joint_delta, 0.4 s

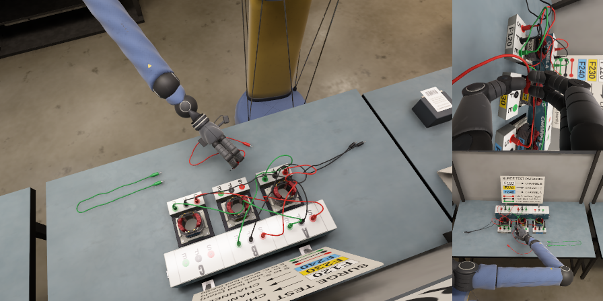R joints 54 76 -89 110 -2 -1 82, 757 -370 109, 66 56 -51, 53 13 84, 3, tips 0 -14 159, 15 10 160, -15 12 161. Torso joints 863. Base. Camera 1163 -426 992, -46 2 -89, 14 99 -5

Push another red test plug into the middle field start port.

R379453546457743498886497t500510494i500494497m500492496 B500500500
